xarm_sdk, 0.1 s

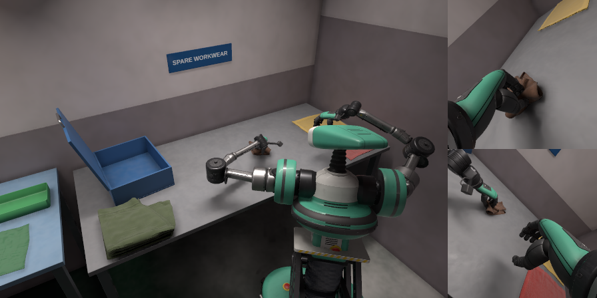R 552 36 203, 12 17 -98, 57 79 21, 48, tips 15 15 125, 21 79 126, 4 78 126, -13 79 121, -27 81 109. L 566 345 27, 28 6 -96, -96 -5 -28, 8, tips 14 -36 125, 18 -59 126, 3 -57 125, -13 -54 123, -27 -53 109. Base. Camera -898 207 1003, 81 21 -55, 22 -97 -4
right.set_servo_cartesian([552.1, 36.4, 203.3, 167.8, 0.0, 144.4])
right.set_gripper_position(426)
right.move_thumb(14.9, 15.5, 124.6)
right.move_index(21.2, 78.8, 125.6)
right.move_middle(4.2, 78.4, 125.7)
right.move_ring(-12.8, 79.0, 121.4)
right.move_little(-27.4, 81.2, 109.5)
left.set_servo_cartesian([566.3, 345.0, 27.2, -163.8, 2.3, -86.1])
left.set_gripper_position(68)
left.move_thumb(14.1, -35.5, 124.7)
left.move_index(18.0, -59.0, 125.7)
left.move_middle(2.9, -57.3, 125.4)
left.move_ring(-13.0, -53.6, 122.5)
left.move_little(-27.5, -53.3, 109.1)
base.move(0.0, 0.0, 0.0)

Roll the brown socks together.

right.set_servo_cartesian([552.8, 36.8, 202.9, 167.9, 0.0, 144.4])
right.set_gripper_position(424)
right.move_thumb(14.8, 15.1, 124.7)
right.move_middle(4.3, 78.3, 125.7)
right.move_ring(-13.0, 79.3, 121.2)
right.move_little(-27.4, 81.4, 109.5)
left.set_servo_cartesian([567.1, 346.3, 28.5, -166.2, 2.3, -86.0])
left.set_gripper_position(0)
left.move_thumb(19.0, -69.6, 108.5)
left.move_index(19.4, -39.2, 117.7)
left.move_middle(4.4, -47.8, 120.8)
left.move_ring(-12.7, -51.2, 121.9)
left.move_little(-27.4, -53.4, 109.1)
base.move(0.0, -0.1, 0.0)
